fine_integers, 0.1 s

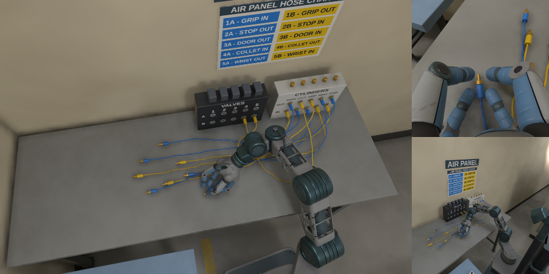R 528 184 40, -17 71 -68, 80 -31 -52, 31, tips 0 -25 158, 25 0 157, 0 25 157, -25 0 157. Base. Camera 176 332 1226, 43 -16 -89, -33 -94 1
52801,18361,4037,-20412,-11408,-2782,3121,0,-2509,15770,2527,0,15743,0,2512,15705,-2504,0,15747,0,0,0

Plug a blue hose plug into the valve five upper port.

52806,18361,2927,-20420,-11394,-2781,2585,0,-1909,15770,2027,0,15743,0,2112,15705,-2004,0,15747,12,-2,3
